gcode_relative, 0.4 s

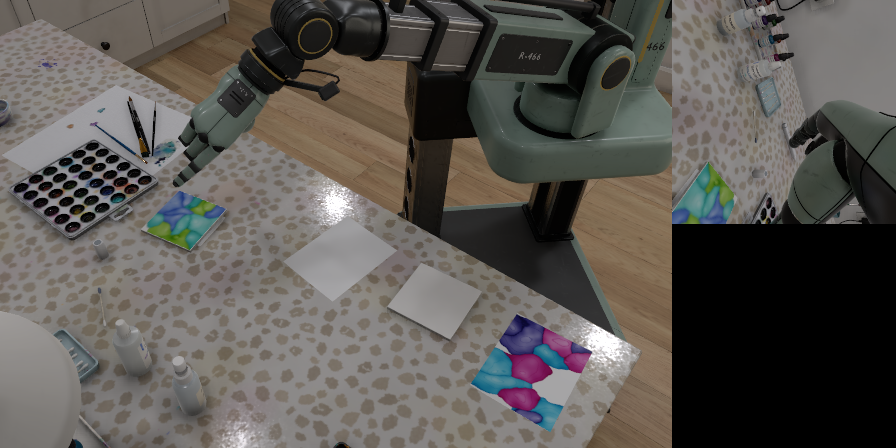R 264 -609 163, -31 -50 -81, 85 -53 1, 72, tips 15 -12 123, 15 106 123, 6 44 74, -10 41 66. Camera 962 -467 711, -70 4 -71, 8 100 -2

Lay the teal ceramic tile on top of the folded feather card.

M2
